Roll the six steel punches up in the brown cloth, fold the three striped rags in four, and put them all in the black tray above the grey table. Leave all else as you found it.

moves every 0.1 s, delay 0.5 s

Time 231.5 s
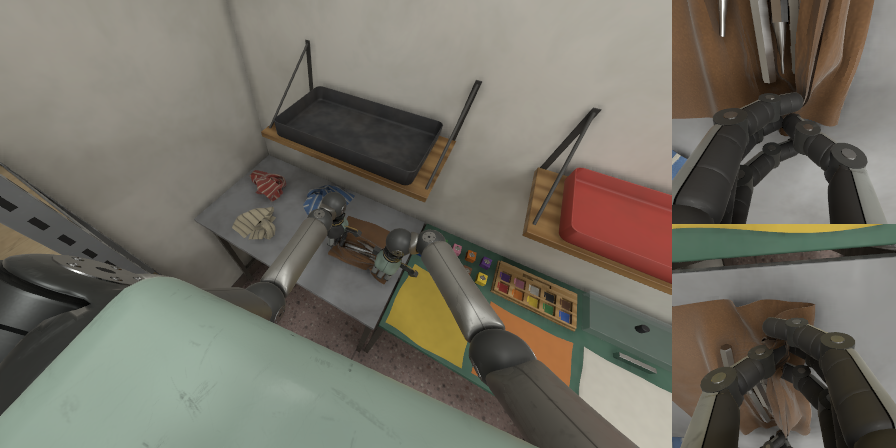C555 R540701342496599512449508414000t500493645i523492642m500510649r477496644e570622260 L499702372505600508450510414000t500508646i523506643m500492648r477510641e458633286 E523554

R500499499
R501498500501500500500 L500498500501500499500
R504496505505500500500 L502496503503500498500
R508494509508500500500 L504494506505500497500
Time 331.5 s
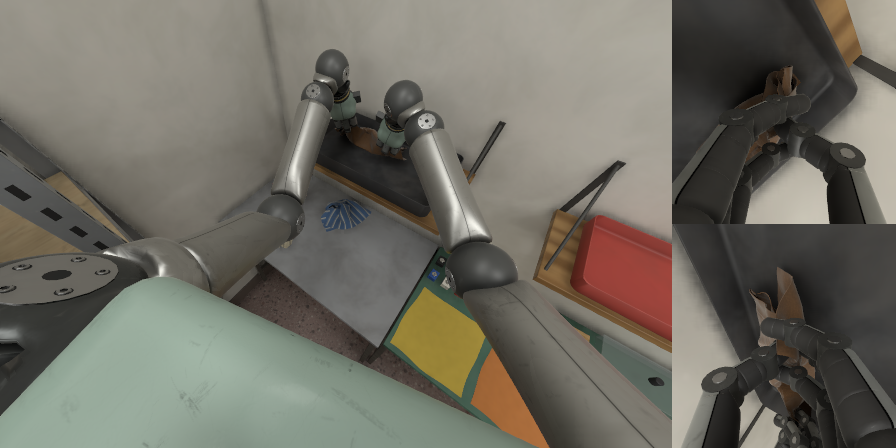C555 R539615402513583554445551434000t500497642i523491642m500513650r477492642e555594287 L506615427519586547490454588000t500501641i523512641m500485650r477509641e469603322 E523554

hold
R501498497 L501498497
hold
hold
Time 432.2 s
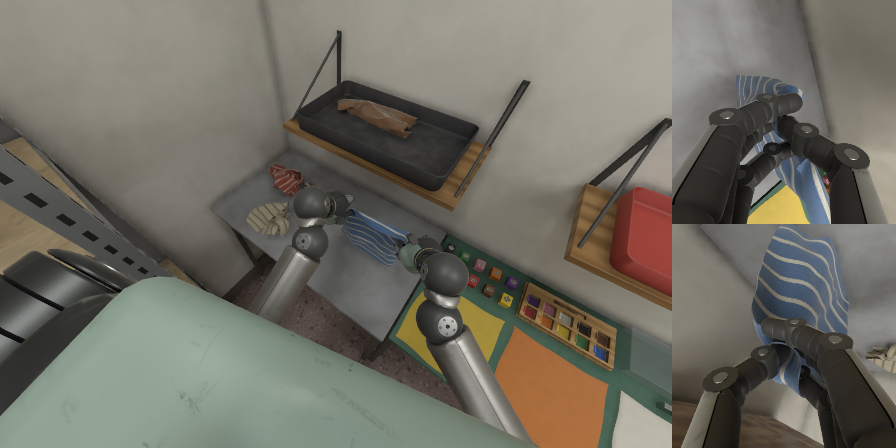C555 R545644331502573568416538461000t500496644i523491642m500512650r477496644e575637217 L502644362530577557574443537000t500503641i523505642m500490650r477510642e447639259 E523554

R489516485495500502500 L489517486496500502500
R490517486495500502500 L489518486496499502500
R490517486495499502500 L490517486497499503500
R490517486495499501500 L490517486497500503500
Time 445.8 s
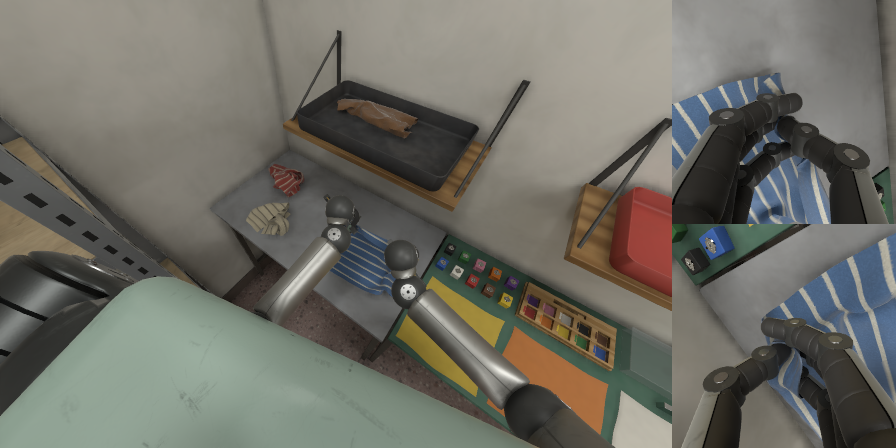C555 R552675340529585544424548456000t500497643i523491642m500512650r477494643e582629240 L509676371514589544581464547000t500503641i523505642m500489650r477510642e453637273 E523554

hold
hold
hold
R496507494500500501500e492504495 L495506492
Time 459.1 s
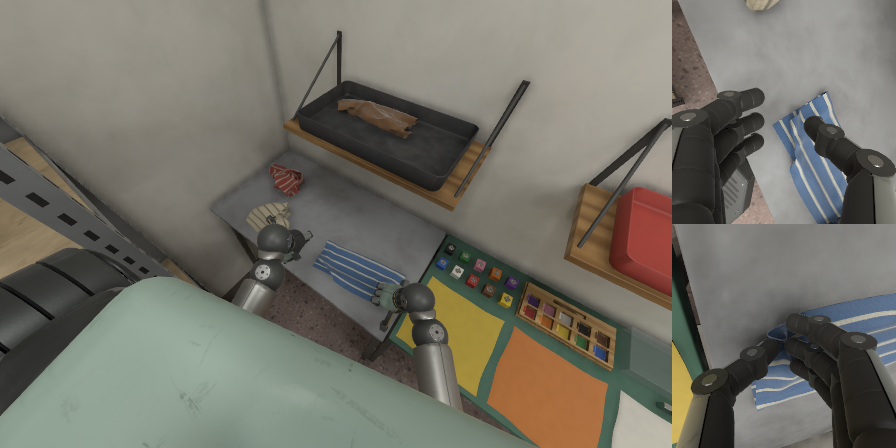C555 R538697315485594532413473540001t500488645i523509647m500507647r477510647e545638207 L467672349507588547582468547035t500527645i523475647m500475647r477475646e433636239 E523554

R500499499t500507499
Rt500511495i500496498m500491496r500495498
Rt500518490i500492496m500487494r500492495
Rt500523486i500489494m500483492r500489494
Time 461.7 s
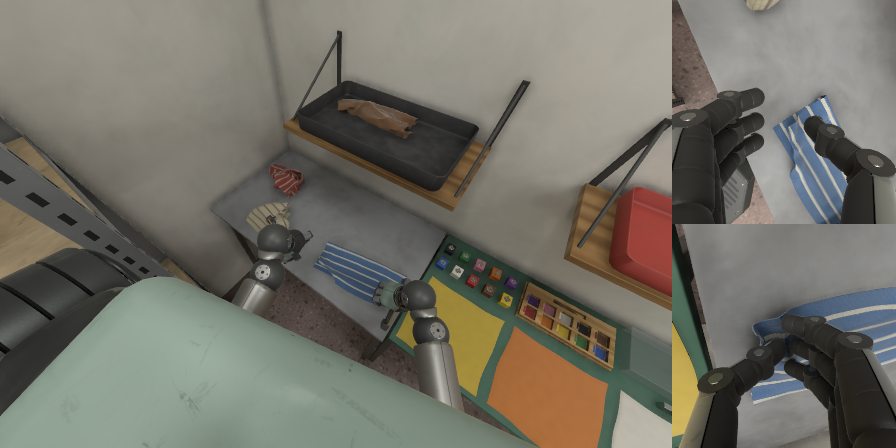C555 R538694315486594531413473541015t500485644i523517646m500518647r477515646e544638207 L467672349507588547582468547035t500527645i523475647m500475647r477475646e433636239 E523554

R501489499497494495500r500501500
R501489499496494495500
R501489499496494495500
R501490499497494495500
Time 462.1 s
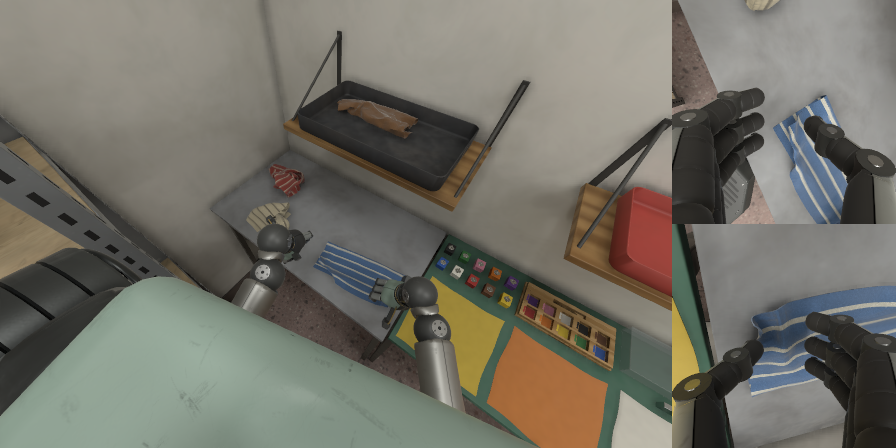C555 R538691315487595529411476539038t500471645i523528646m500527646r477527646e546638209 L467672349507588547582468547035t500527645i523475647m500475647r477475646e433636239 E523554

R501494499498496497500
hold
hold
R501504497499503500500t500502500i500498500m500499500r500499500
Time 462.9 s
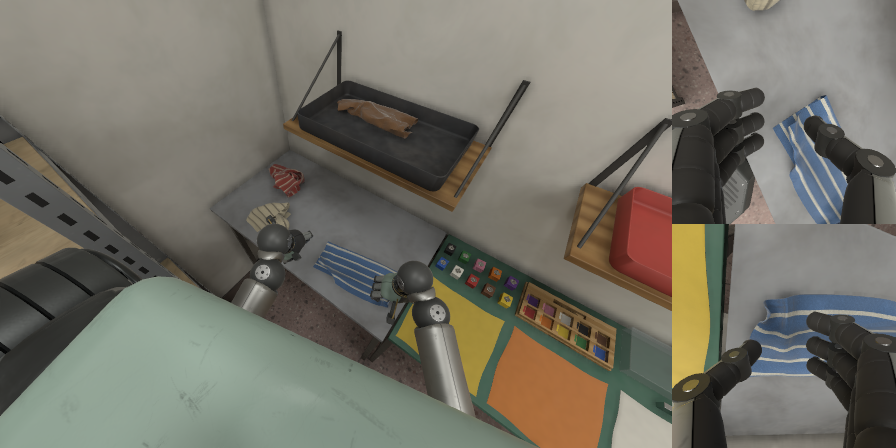C555 R539685315495598520404490527039t500471645i523528647m500528646r477528646e550639214 L467672349507588547582468547035t500527645i523475647m500475647r477475646e433636239 E523554

R502510495497506500500t500505500i500495500m500496500r500496500
R502510496497505500500t500502499i500499500m500499500r500499500
R502510496497504500500t500509497i500496499m500496499r500496499
R501509497498503500500t500501500i500499500m500501500r500501500
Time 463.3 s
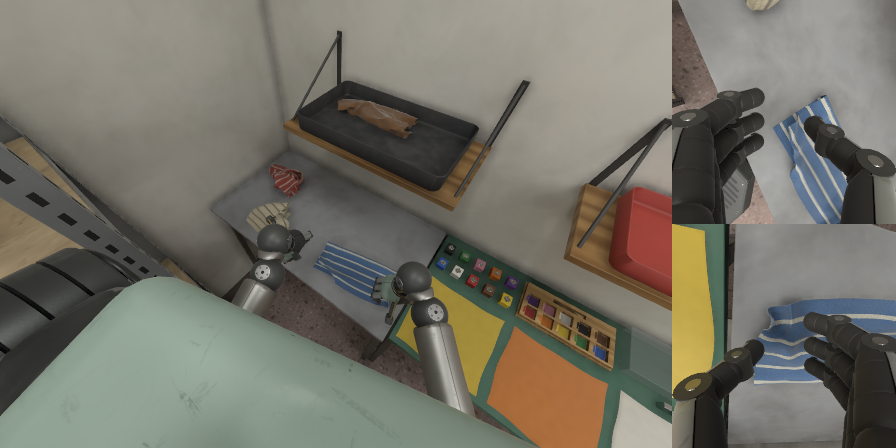C555 R540689313497599516407491535031t500474645i523524647m500523646r477523646e552639214 L467672349507588547582468547035t500527645i523475647m500475647r477475646e433636239 E523554

R500508499500501500500t500506498i500497499m500497499r500497499
R500507499t500498502i500500501m500500501r500500501
R500507498t500502500i500499500m500499500r500499500
R500507499t500506498i500496499m500496499r500496499
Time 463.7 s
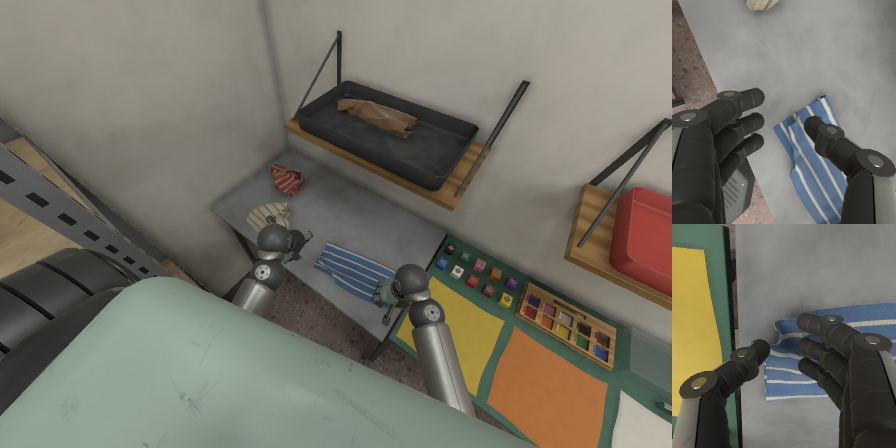C555 R541693312498599512410493543023t500479645i523520647m500519646r477519646e553639215 L467672349507588547582468547035t500527645i523475647m500475647r477475646e433636239 E523554

R500507499t500498501i500500501m500500501r500500501
Rt500497501i500501500m500501500r500501500
Rm500502501r500502501
R500501499t500496501
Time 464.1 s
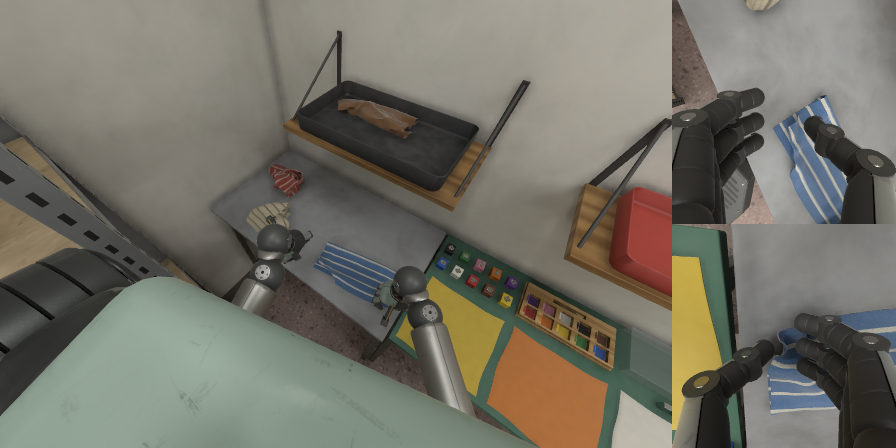C555 R541697311498599511411493544018t500482644i523518646m500518646r477518646e554639215 L467672349507588547582468547035t500527645i523475647m500475647r477475646e433636239 E523554

Rt500495501
R501501499t500495502
Rt500495502
Rt500494502
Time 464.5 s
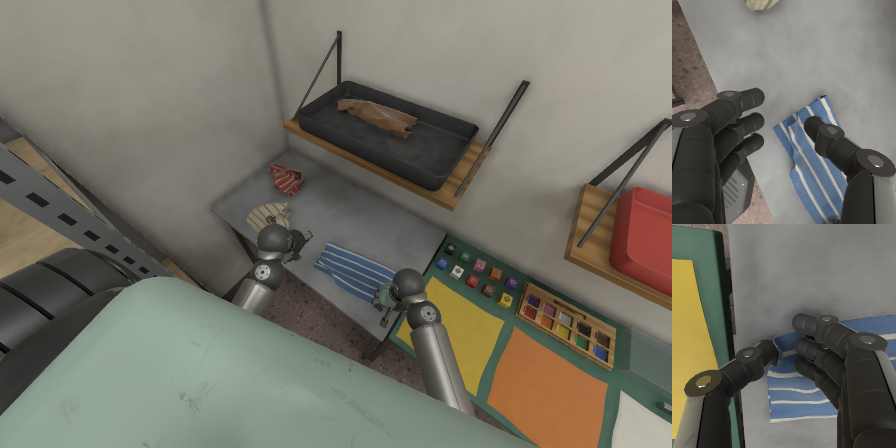C555 R541699311498599511411493544016t500484644i523517646m500518646r477517646e554639215 L467672349507588547582468547035t500527645i523475647m500475647r477475646e433636239 E523554

Rt500494502
R501502499501500503500
R502503499504500509500t500494503
R502504497505500510500t500494503
R501505497503500506500t500494503
Rt500493503
hold
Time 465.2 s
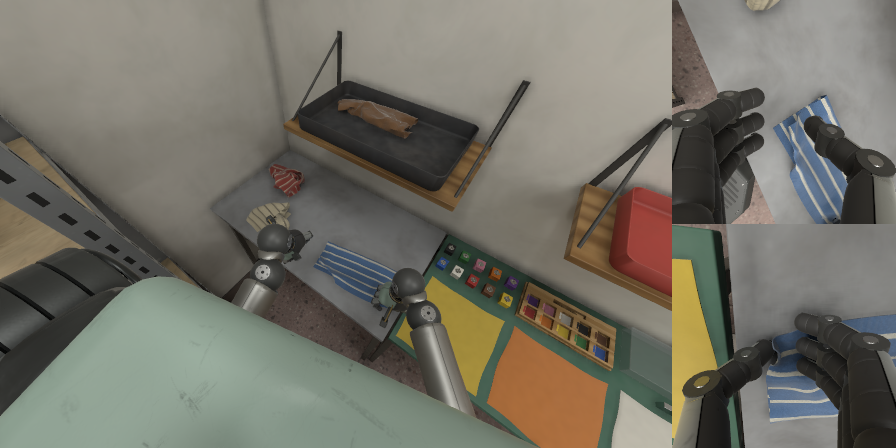C555 R541699312497599511411493544019t500482644i523518646m500518647r477518647e553639215 L467672349507588547582468547035t500527645i523475647m500475647r477475646e433636239 E523554

Rt500492503
hold
hold
hold
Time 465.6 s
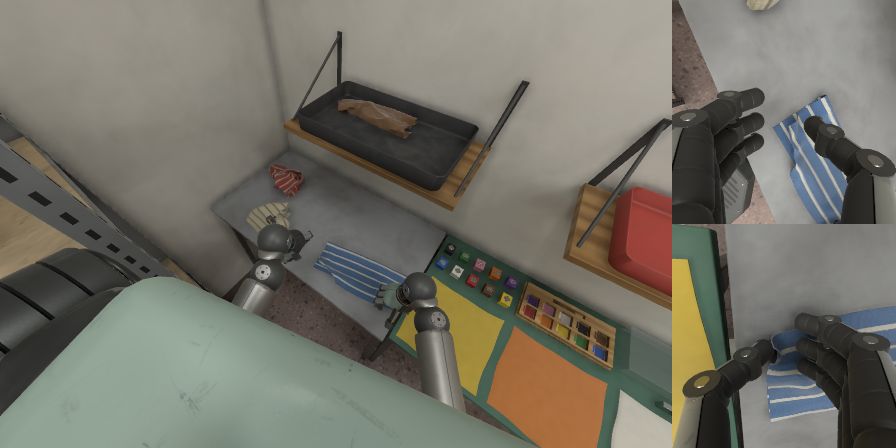C555 R541699312487598516412481544019t500482644i523518646m500518647r477518647e545638213 L467672349507588547582468547035t500527645i523475647m500475647r477475646e433636239 E523554

Rt500491503
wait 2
Rt500491503e506500501
Rt500493503m500499500r500499500
R500506497501499502500t500502501i500497500m500495500r500495500
R501506497501499503500t500504501i500496501e497500499
R500506497501500503500t500504501m500495500r500495500
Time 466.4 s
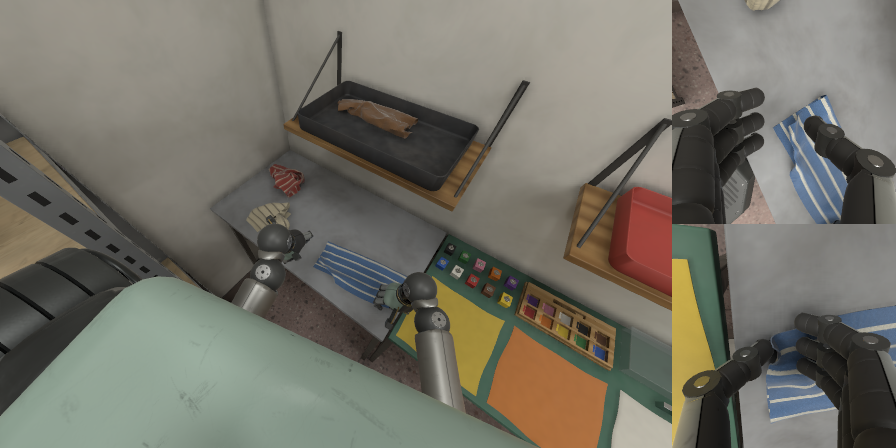C555 R541699312488598516412482544019t500481644i523518646m500518647r477518647e545638213 L467672349507588547582468547035t500527645i523475647m500475647r477475646e433636239 E523554

R499505498502500504500t500504501i500495500m500494500r500494500
R499504498502500504500t500503501i500494500m500495500r500494500
R499503497501500503500t500503501i500494500m500494500r500494500
R499503497501500503500t500503501i500494500m500494500r500494500
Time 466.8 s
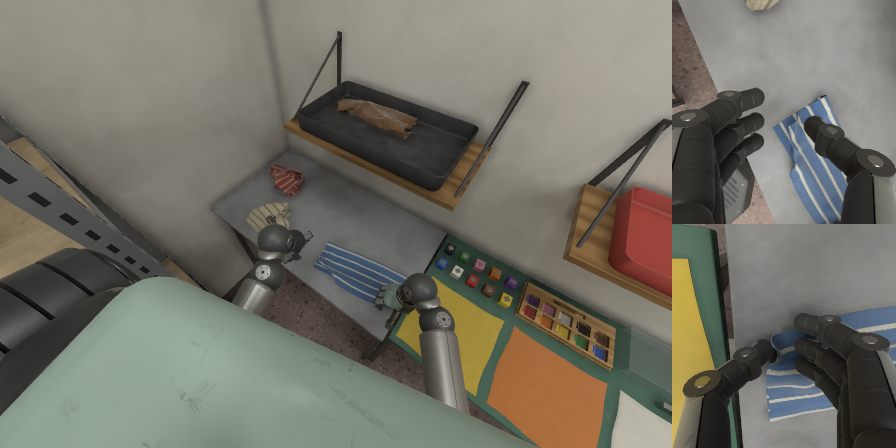C555 R542699312487598517412481543014t500484644i523516646m500515647r477515647e545639213 L467672349507588547582468547035t500527645i523475647m500475647r477475646e433636239 E523554

R499502498502500503500i500494500m500494500r500494500
Rt500502501i500494499m500493499r500494499
R499502498t500503501i500494500m500492499r500494500
R499502498500500501500t500500501m500496498r500498499
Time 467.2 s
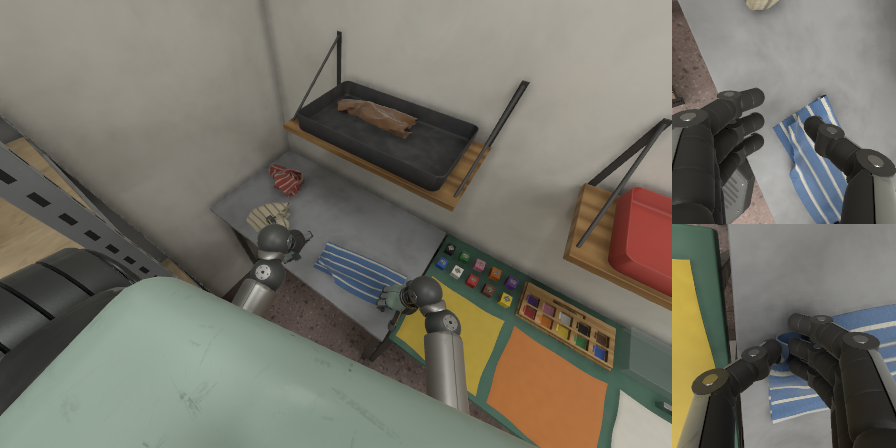C555 R542699311483597518413476543001t500490644i523511647m500509647r477509647e542638213 L467672349507588547582468547035t500527645i523475647m500475647r477475646e433636239 E523554

Rt500508496i500496498m500491496r500496498
Rt500516492i500492496m500486494r500492496
Rt500520489i500490494m500483492r500490495
Rt500518490i500493496m500483493
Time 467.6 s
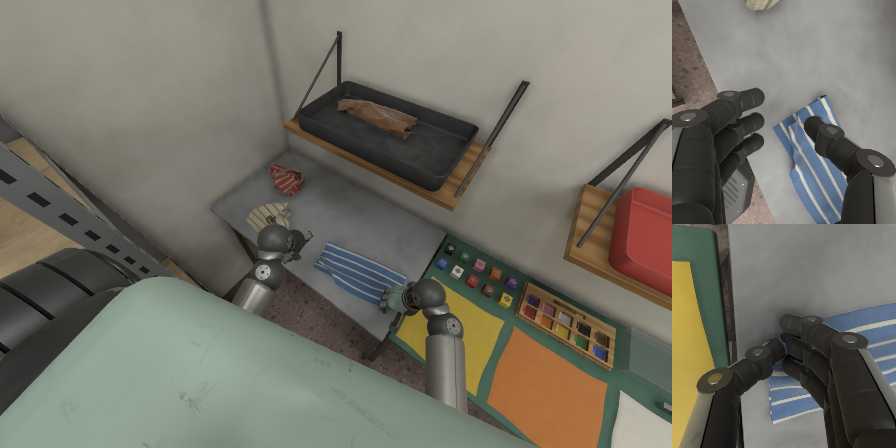C555 R542699311480596520413473542000t500492645i523504647m500508649r477502647e540638213 L467672349507588547582468547035t500527645i523475647m500475647r477475646e433636239 E523554

Ri500496498r500495498
hold
hold
hold
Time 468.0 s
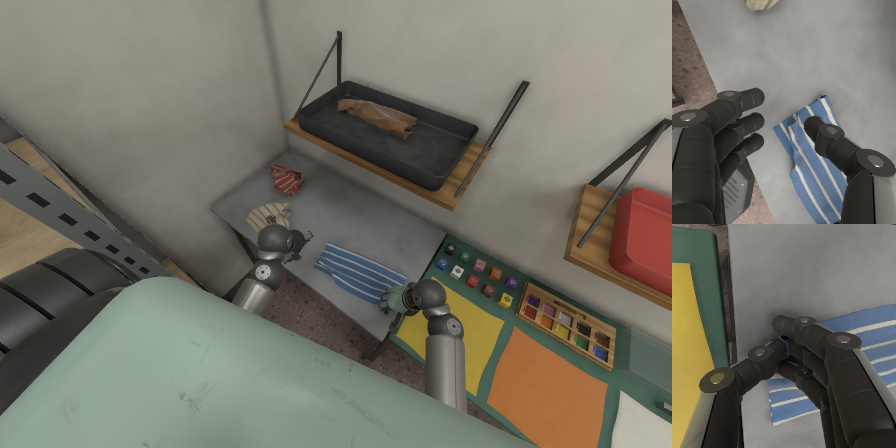C555 R542699311480596520414473542000t500495644i523497644m500508648r477496644e539638212 L467672349507588547582468547035t500527645i523475647m500475647r477475646e433636239 E523554

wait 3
Re505501503
Re509502504
Re510502505
R500500500e511501505
R500499500e509501506
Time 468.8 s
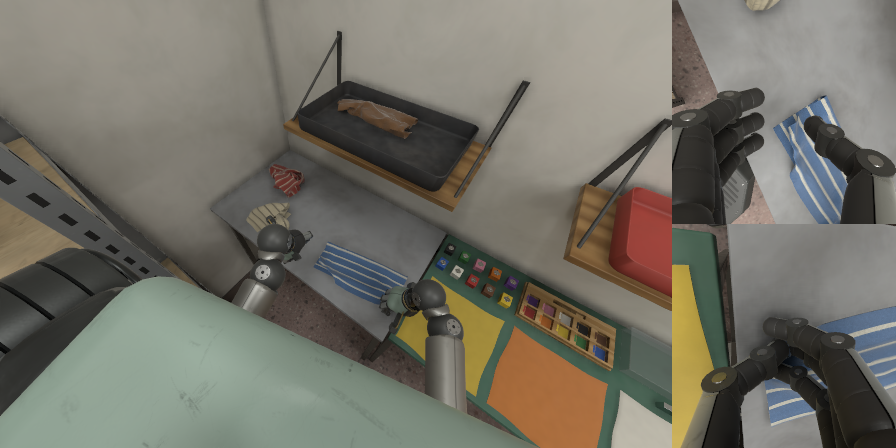C555 R542700311480596520414473542000t500496643i523493642m500508649r477493643e539638212 L467672349507588547582468547035t500527645i523475647m500475647r477475646e433636239 E523554

R500495501e501500505
R500492502
R499491502
R499491502501498499500
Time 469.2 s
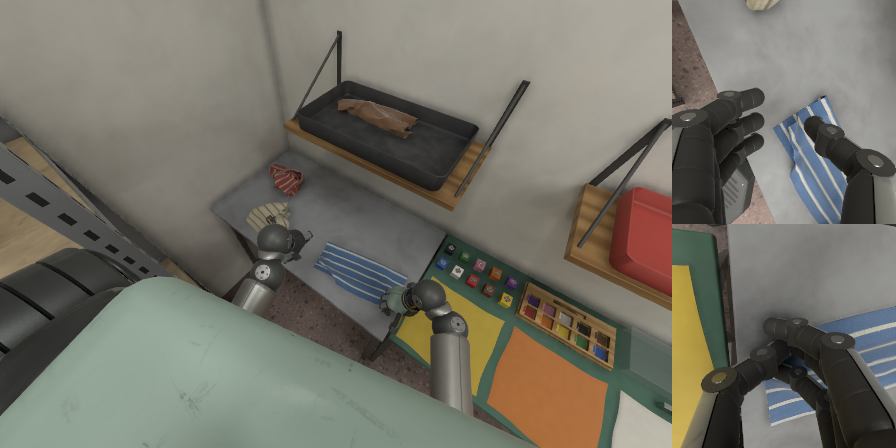C555 R542699311480596520414473542000t500496643i523493642m500508649r477493643e544638214 L467672349507588547582468547035t500527645i523475647m500475647r477475646e433636239 E523554

R499489504502495496500
R501487506503493494500
R502486507504493493500
R501486507504492493500
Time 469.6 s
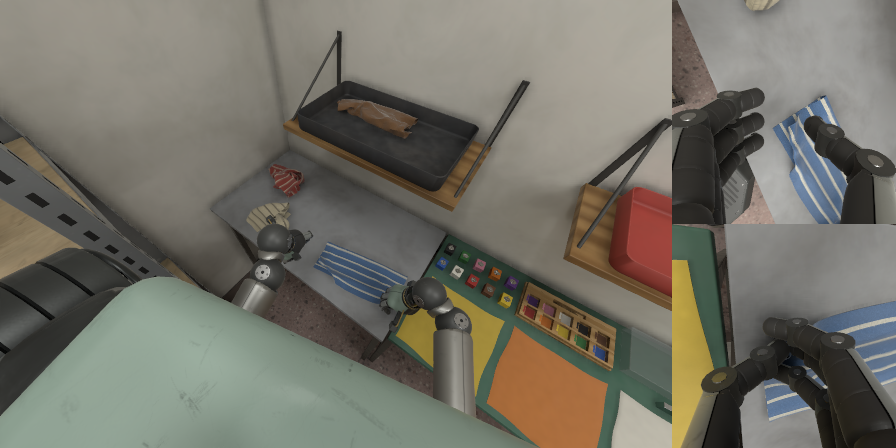C555 R541697311480596520414473542000t500496643i523493642m500508649r477491642e543638215 L467672349507588547582468547035t500527645i523475647m500475647r477475646e433636239 E523554

R501486508504492493500
R501488507504493494500
R500494502502496497500
R500497500
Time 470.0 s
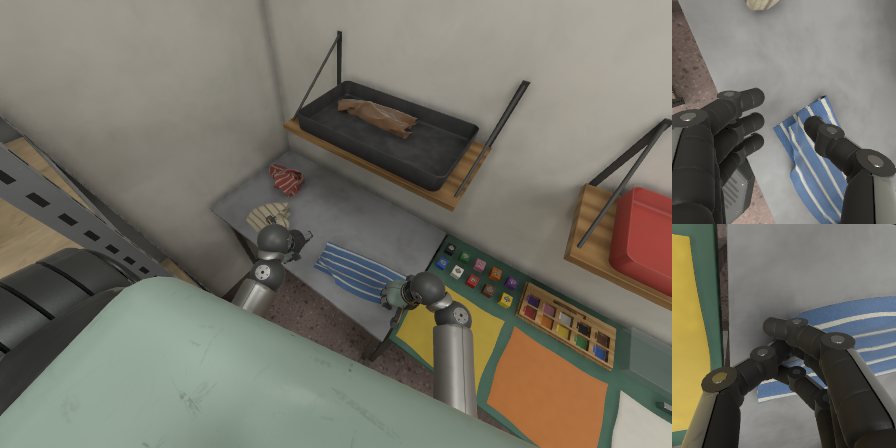C555 R542692314486596522408479533000t500496643i523493642m500508649r477491642e547639216 L467672349507588547582468547035t500527645i523475647m500475647r477475646e433636239 E523554

hold
hold
hold
R502496503503498499500 L512508487501499497500
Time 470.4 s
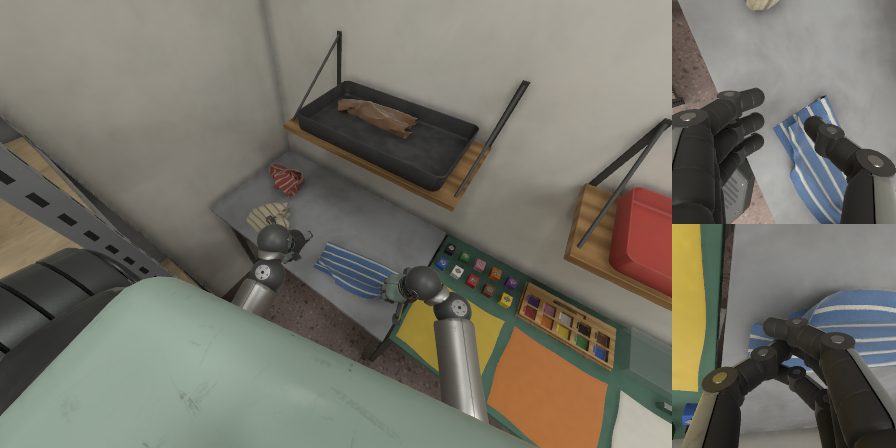C555 R542687317491596526404485523000t500497643i523493642m500509649r477491642e552639217 L467672349507588547582468547035t500527645i523475647m500475647r477475646e433636238 E523554

R503492507505496497500 L523516475501499493500
R504490508506495496500 L527518470502498492500e513492466
R504490507506495497500 L528518470502498492500e507490469
R504490508506495497500 L528519471502498492500e510489470
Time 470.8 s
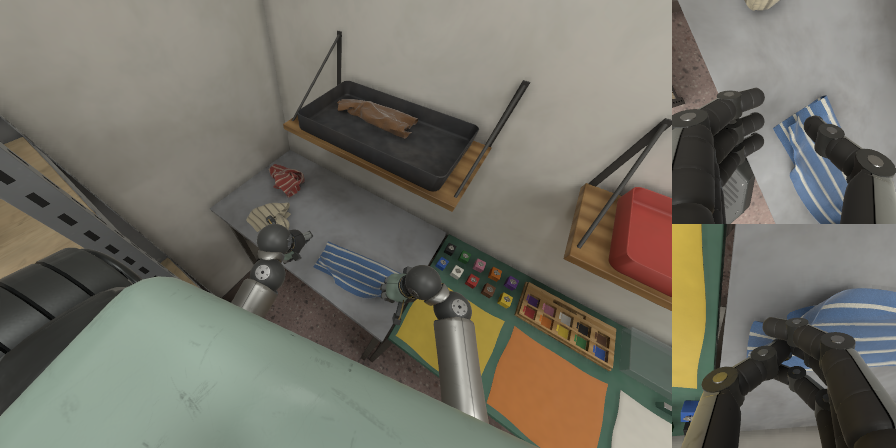C555 R542687317491596526404485523000t500497643i523493642m500509649r477491642e552639217 L467672349507588547582468547035t500527645i523475647m500475647r477475646e433636239 E523554

R502491508506495497500 L529518473502498492500e514489472
R503491508506494497500 L532517476501499492500e511491479
R504490509506494497500 L535515479500499491500e506494488
R503490509506495497500 L536514480499499491500e501497494
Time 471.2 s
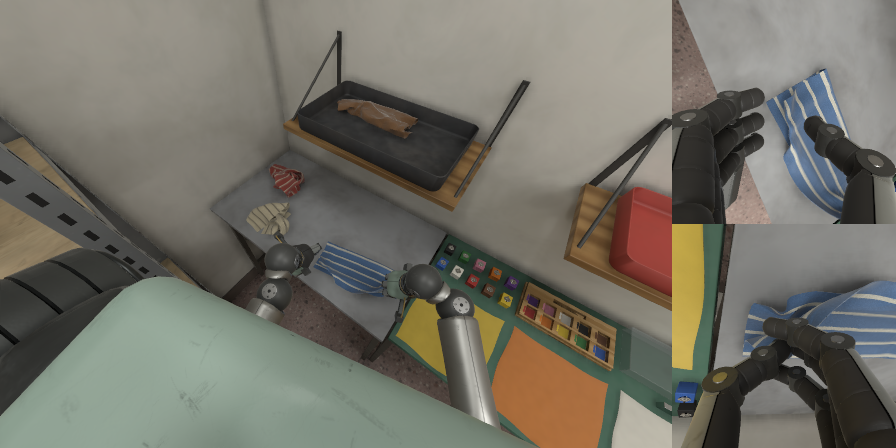C555 R543683321494594533402488515000t500497643i523493642m500509649r477491642e559639218 L478680338515586549577458548035t500527645i523475647m500475647r477475646e437633225 E523554

R502491507505496497500 L533512482499500491500e502498496
R501495503503497498500 L520507489e503498497
L507502495500500498500e502499499
L500499499500500499500
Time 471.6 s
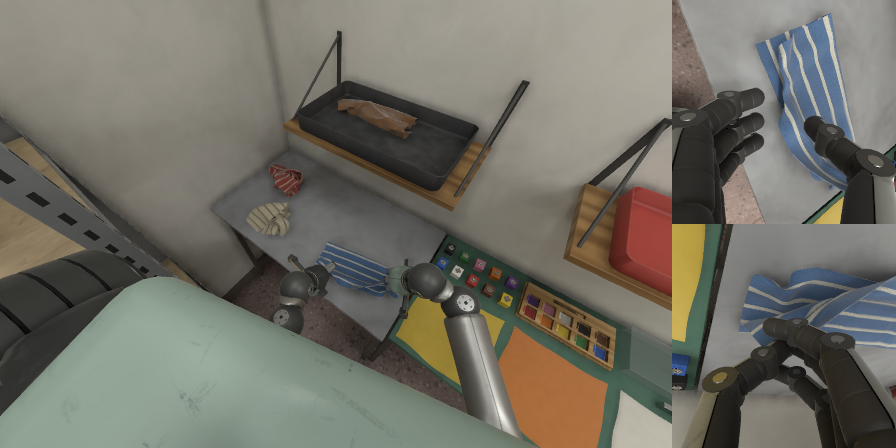C555 R544679325495591541401492506000t500497643i523493642m500509649r477491642e569638219 L492687327525582551570448550035t500527645i523475647m500475647r477475646e442629217 E523554

hold
hold
hold
hold
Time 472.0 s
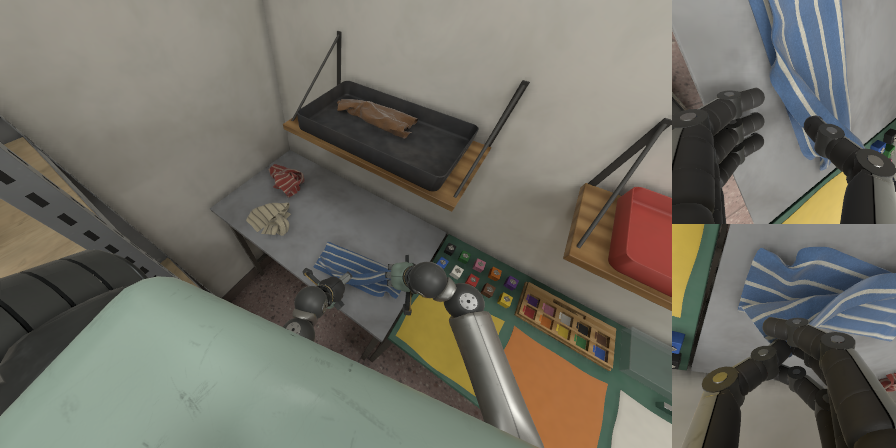C555 R545677327496589545400495501000t500497643i523493642m500509649r477491642e574636220 L502691322531581550565443550035t500527645i523475647m500475647r477475646e442628215 E523554

hold
R502495501501499500500
R505491503502498499500
R506490504503498499500
R507490504503498499500
R507489504502498499500
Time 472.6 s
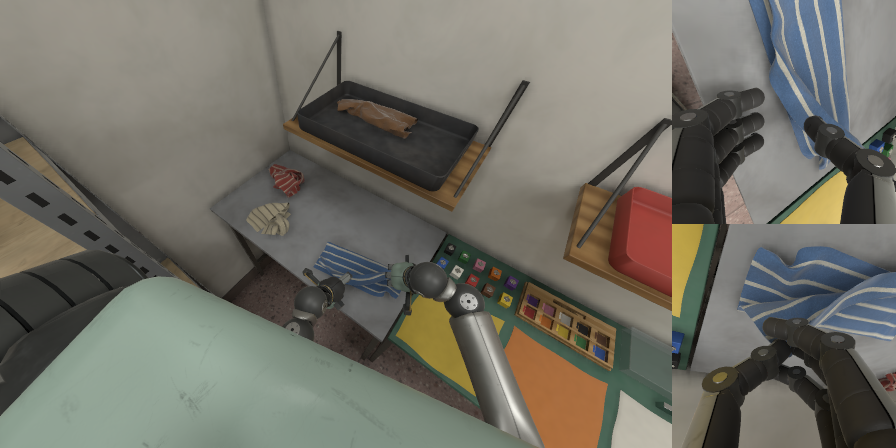C555 R545677327496589545400495501000t500497643i523493642m500509649r477491642e574636220 L502691322532581550565443550035t500527645i523475647m500475647r477475646e442628215 E523554

R505490504502499499500
R503494502
hold
R499499499500499500500
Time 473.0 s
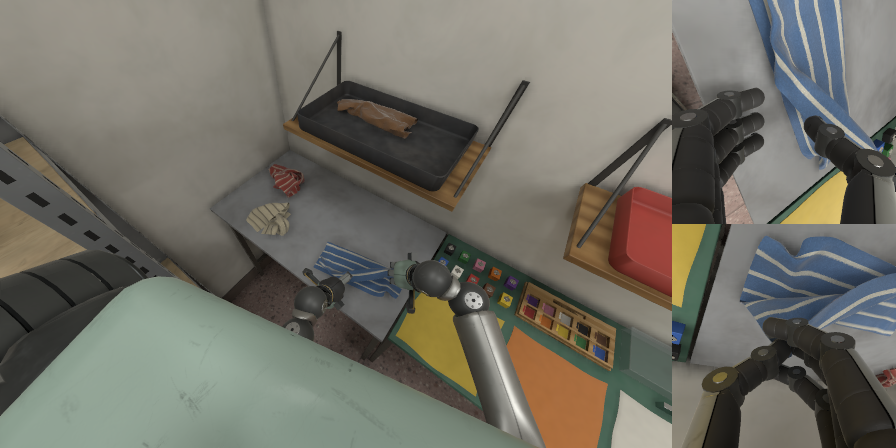C555 R547674328496588548400496499000t500497643i523493642m500509649r477491642e575636220 L502691322532581550565443550035t500527645i523475647m500475647r477475646e442628215 E523554

hold
hold
hold
L508501499497500499500e499504507
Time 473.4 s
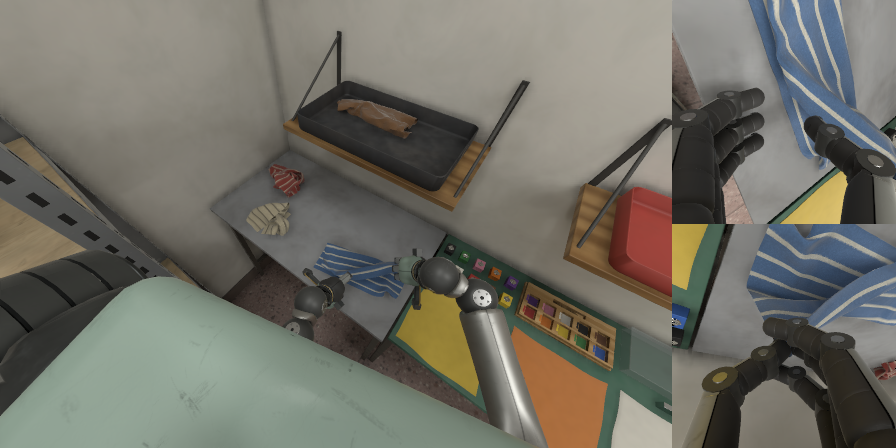C555 R550671330496587550400497497000t500497643i523493642m500509649r477491642e574636221 L502691322532581550565443550035t500527645i523475647m500475647r477475646e442628215 E523554

L516503498494499497500e503506512
L519504497493499496500e504507513
L519504497494500496500e506506511
L518504496494500497500e506506511
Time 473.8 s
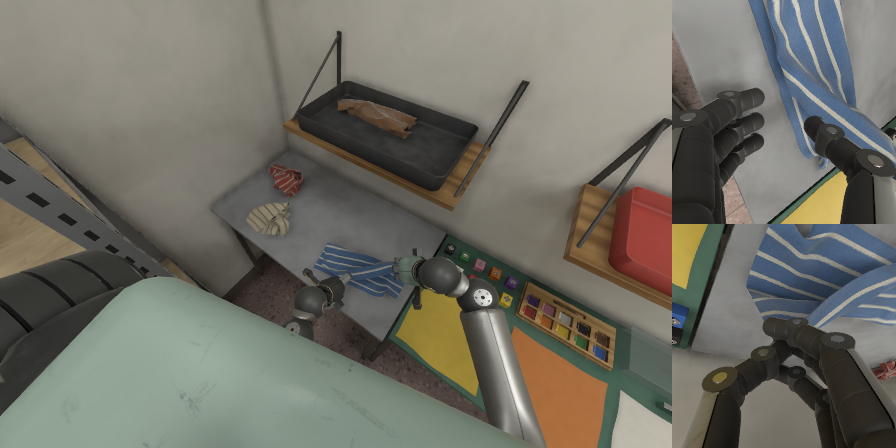C555 R549671330495587550400497496000t500497643i523493642m500509649r477491642e574636221 L502691322532581550565443550035t500527645i523475647m500475647r477475646e442628215 E523554

L518503497494499497500e508505511
L518503500495499497500e507506514
L517502504496500498500e508506515
L515502508
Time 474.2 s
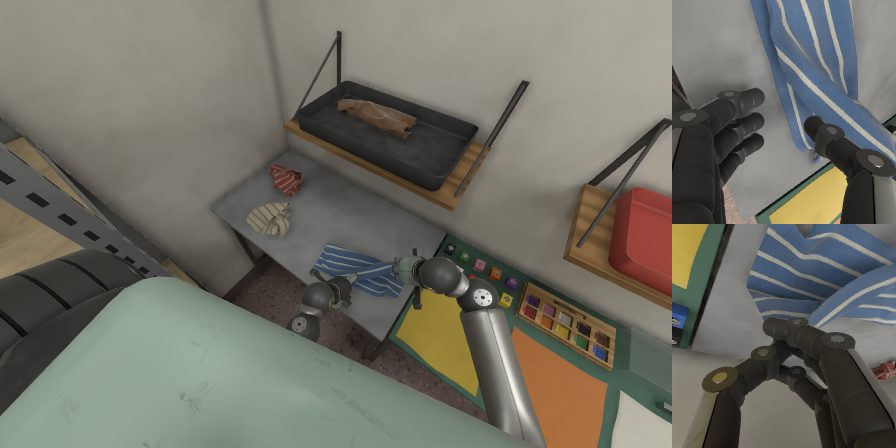C555 R549671330495587549400497496000t500497643i523493642m500509649r477491642e573636221 L510693321536583543562445556035t500527645i523475647m500475647r477475646e444631220 E523554

L513501509
L508500505
hold
hold
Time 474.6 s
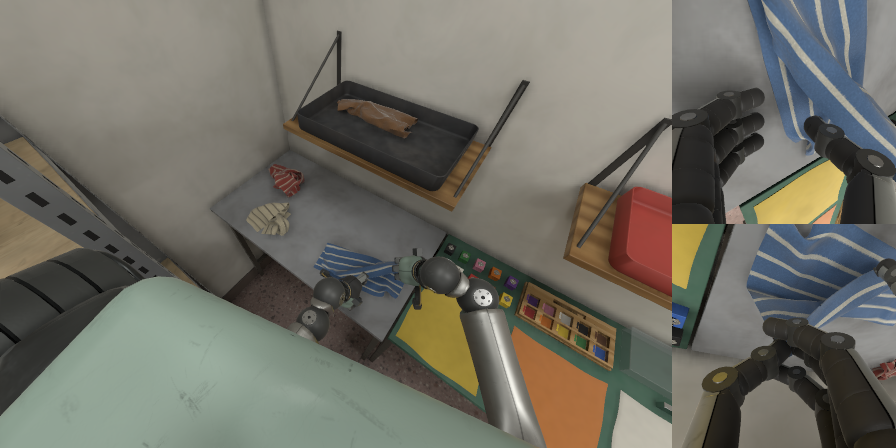C555 R549671330495587550400497496000t500497643i523493642m500509649r477491642e573637221 L518694322538585537559447561035t500527645i523475647m500475647r477475646e447633226 E523554

hold
hold
hold
L499500500
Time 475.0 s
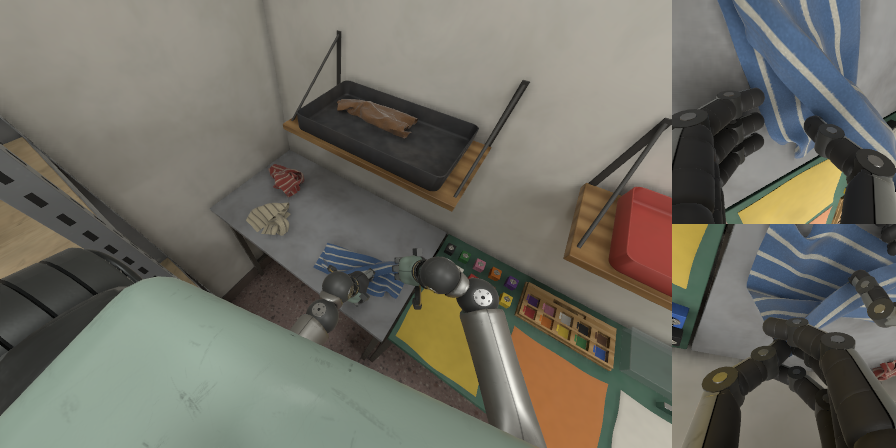C555 R549671330495587550400497496000t500497643i523493642m500509649r477491642e573636220 L522695324538585536559447561035t500527645i523475647m500475647r477475646e449634229 E523554

hold
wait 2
L500497499504502498500t500504500i500496500m500496500r500496500
L499495498507503496500t500507500i500493500m500493500r500493500
L499495497508504496500t500510500i500490500m500490500r500490500
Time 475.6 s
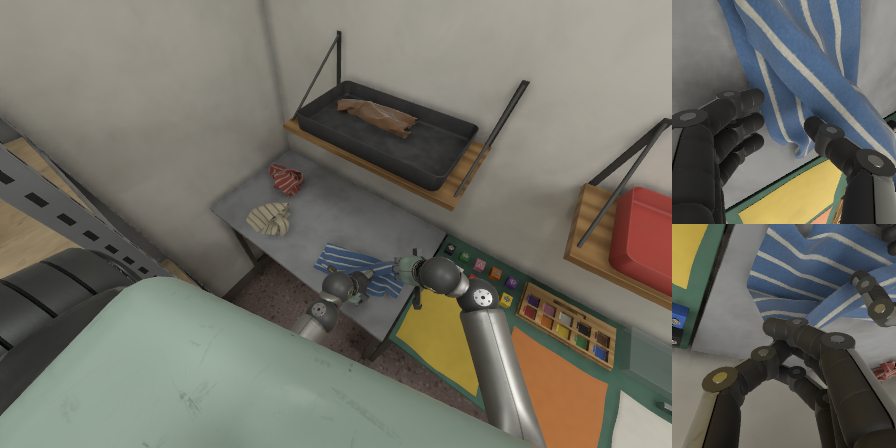C555 R549671330495587550400497496000t500497643i523493642m500509649r477491642e573636221 L522695324538585536559447561035t500527645i523475647m500475647r477475646e449634229 E523554

L499496496508504496500t500512500i500489500m500489500r500489500
L499496497509504496500t500513500i500488500m500488500r500488500e486497494
L500496497509504496500t500513500i500488500m500488500r500488500e486497494
L500496496508504495500t500513500i500488500m500487500r500487500e495496490
L499497496507504496500i500491500e503494487
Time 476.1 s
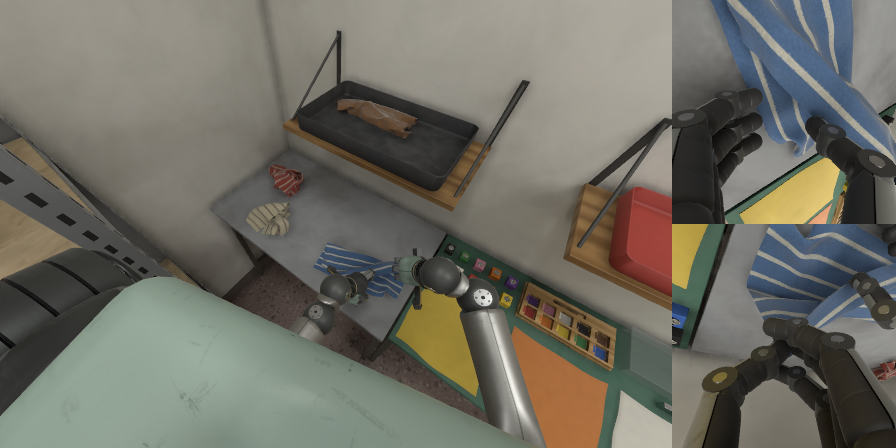C555 R549671330495587550400497496000t500497643i523493642m500509649r477491642e573637221 L522694324543581540559441555043t500531645i523470647m500470647r477470646e447633225 E523554

L500497498505502498500e504496492
L501498499
L502497501
L502497501
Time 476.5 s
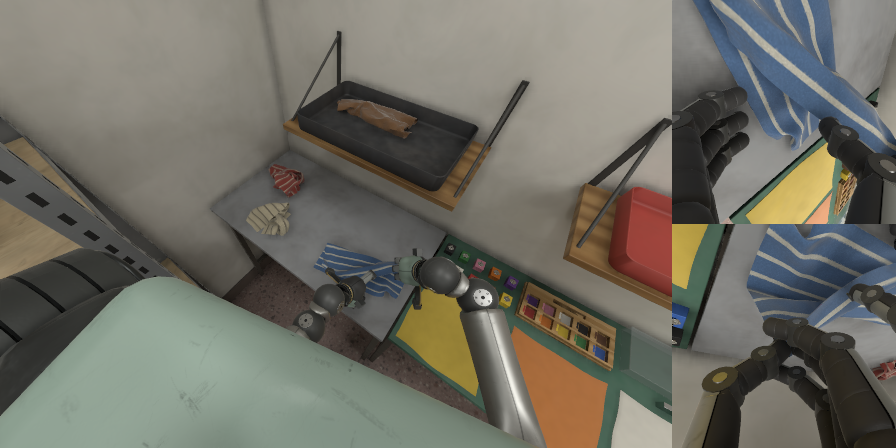C555 R549671330495587549400497496000t500497643i523493642m500509649r477491642e574637221 L522692323550573548559431543070t500544645i523457647m500457647r477457647e443632222 E523554

L502497501
L501497500
L501497500
L501497500
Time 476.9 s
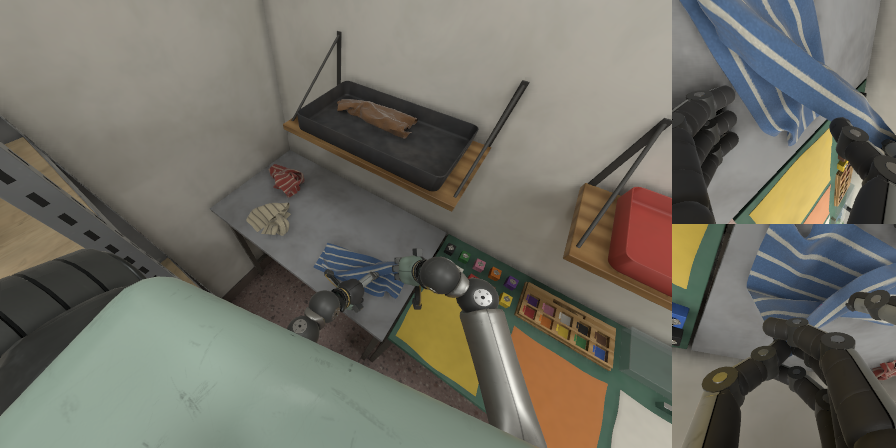C555 R549671330495587550400497496000t500497643i523493642m500509649r477491642e574636221 L522691323553568550558428538084t500551645i523450647m500450647r477450647e444631220 E523554

L501497501
L501497501
hold
L500499500
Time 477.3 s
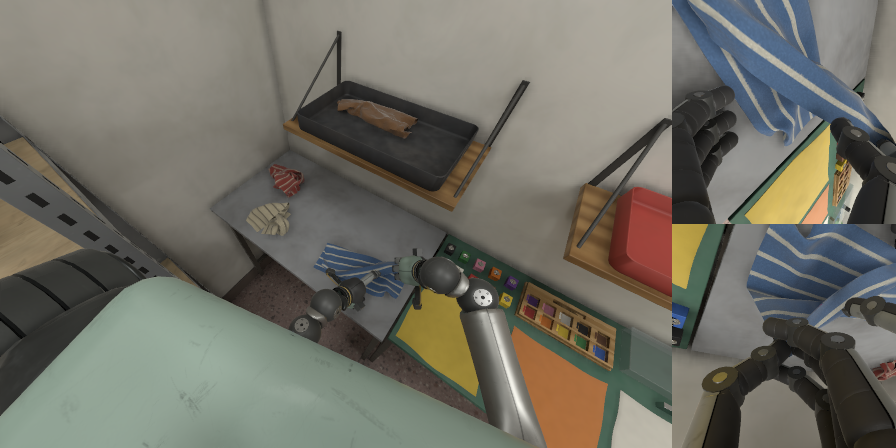C555 R549671330495587550400497496000t500497643i523493642m500509649r477491642e574636221 L523690323553568550558428538084t500551645i523450647m500450647r477450647e445631220 E523554

L503501504
L506502509e499506514
L508501511e499507517
L508500512
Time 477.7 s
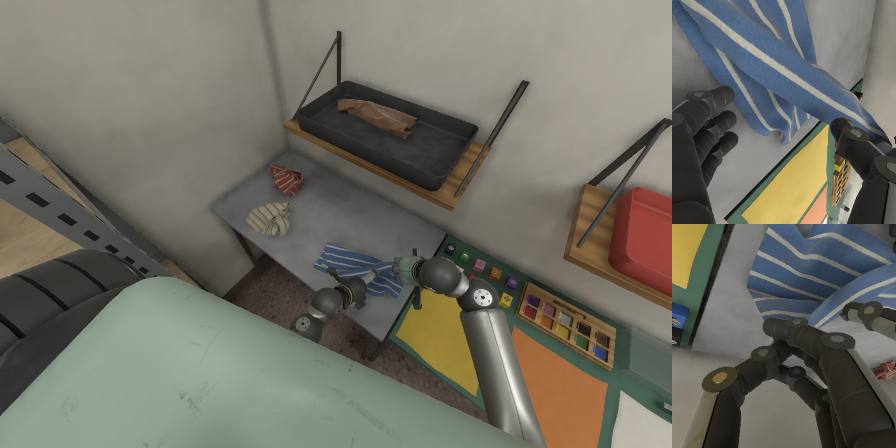C555 R549671330495587550400497496000t500497643i523493642m500509649r477491642e574636221 L524689324553568550558428538084t500551645i523450647m500450647r477450647e445631220 E523554

L509499512
L509498512
L509499511
L507499510
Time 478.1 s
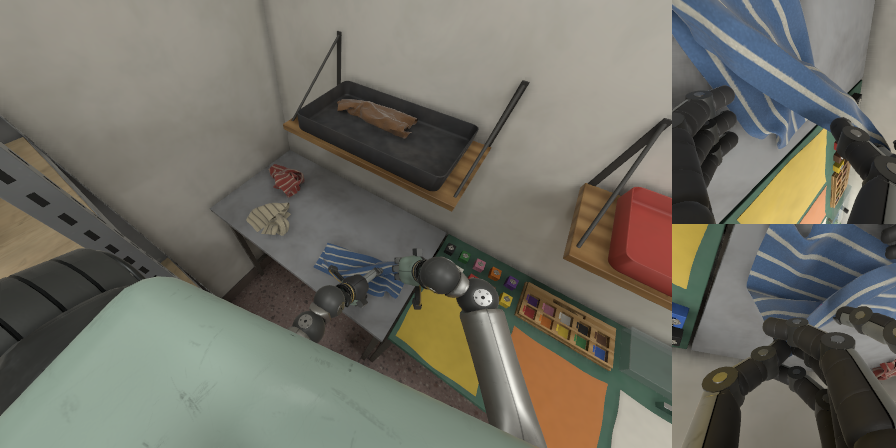C555 R549671330495587550400497496000t500497643i523493642m500509649r477491642e574636221 L526690327553568550558428538084t500551645i523450647m500450647r477450647e445633225 E523554

L504499506
hold
hold
hold
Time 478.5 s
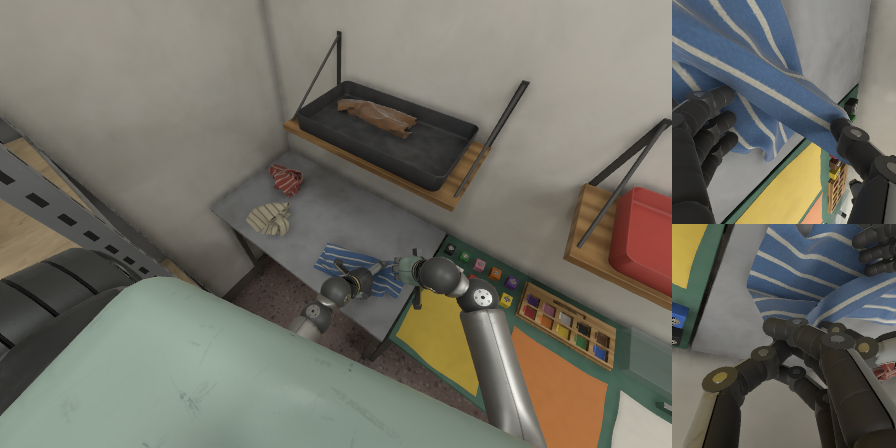C555 R549671330495587550400497496000t500497643i523493642m500509649r477491642e574636221 L530689332553568550558428538084t500551645i523450647m500450647r477450647e449635230 E523554

hold
hold
hold
R503500496 L493500493500499499500
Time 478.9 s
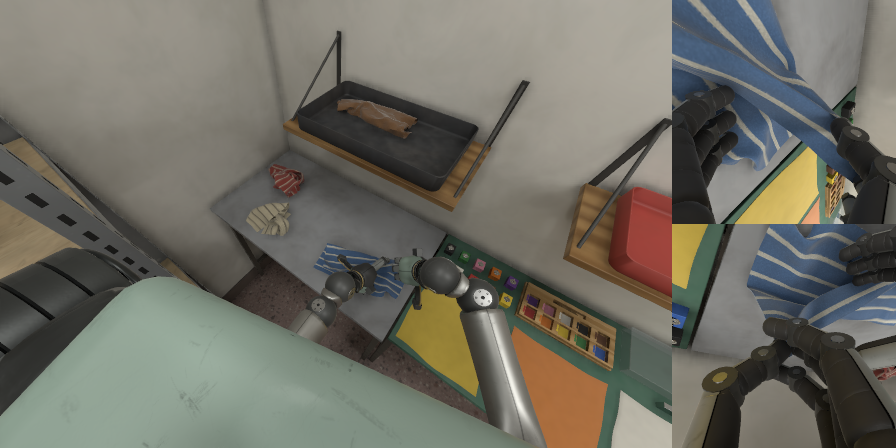C555 R549671330495587550400497496000t500497643i523493642m500509649r477491642e574636220 L531689334553569550558428538084t500551645i523450647m500450647r477450647e451635231 E523554

R506501492 L488500488500497499500
R507502489 L486499485500497499500
R505502489500501501500 L488498486500498499500
R503502488500503502500 L491500488499498500500e492497490
R502503487500505503500 L493500489
R501503486500505504500 L494500489500500500500
